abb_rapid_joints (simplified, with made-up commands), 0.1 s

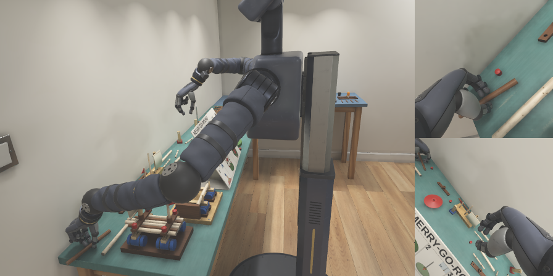R joints 92 59 -83 132 68 -71 51, 451 -150 313, 0 0 -100, 90 43 0, 18, tips 14 30 125, 24 63 125, 7 63 125, -10 40 66, -21 39 60. L joints 37 57 -54 72 69 -34 -2, 584 428 15, 0 0 -100, -98 18 0, 18, tips 15 -30 124, 24 -64 125, 7 -63 125, -10 -40 66, -22 -39 59. Torso joints 727. Base. Camera -65 1000 620, 33 -88 -33, -94 -32 -7
T_ROB_R: MoveAbsJ [91.7,59.2,-83.0,132.1,68.4,-71.1,50.9], v10, fine, tool0;
T_ROB_R: g_MoveTo 17.8;
T_ROB_R: Set_thumb [14.4,30.1,124.7];
T_ROB_R: Set_index [24.0,62.8,125.2];
T_ROB_R: Set_middle [6.5,63.1,125.1];
T_ROB_R: Set_ring [-10.0,40.0,65.9];
T_ROB_R: Set_little [-21.0,39.1,59.6];
T_ROB_L: MoveAbsJ [36.7,56.9,-54.4,71.6,69.4,-34.1,-1.8], v10, fine, tool0;
T_ROB_L: g_MoveTo 18.2;
T_ROB_L: Set_thumb [15.0,-30.0,124.1];
T_ROB_L: Set_index [24.0,-63.7,125.2];
T_ROB_L: Set_middle [6.6,-62.7,125.1];
T_ROB_L: Set_ring [-9.8,-39.9,65.7];
T_ROB_L: Set_little [-21.7,-39.1,59.3];
Set_torso [726.6];
Set_base [0.0,0.0,0.0];

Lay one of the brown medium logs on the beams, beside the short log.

T_ROB_R: MoveAbsJ [91.7,59.0,-83.0,132.0,68.4,-71.1,50.9], v10, fine, tool0;
T_ROB_R: g_MoveTo 18.2;
T_ROB_R: Set_thumb [14.5,30.0,124.7];
T_ROB_R: Set_index [24.1,63.2,125.2];
T_ROB_R: Set_middle [6.5,63.5,125.1];
T_ROB_R: Set_ring [-10.0,40.1,65.5];
T_ROB_R: Set_little [-20.7,39.2,59.6];
T_ROB_L: MoveAbsJ [36.6,56.6,-54.5,71.2,69.4,-33.7,-2.0], v20, fine, tool0;
T_ROB_L: g_MoveTo 11.0;
T_ROB_L: Set_thumb [15.0,-33.3,124.1];
T_ROB_L: Set_index [24.0,-58.7,125.2];
T_ROB_L: Set_middle [6.6,-57.8,125.1];
T_ROB_L: Set_ring [-9.8,-39.9,65.3];
T_ROB_L: Set_little [-21.5,-39.1,59.4];
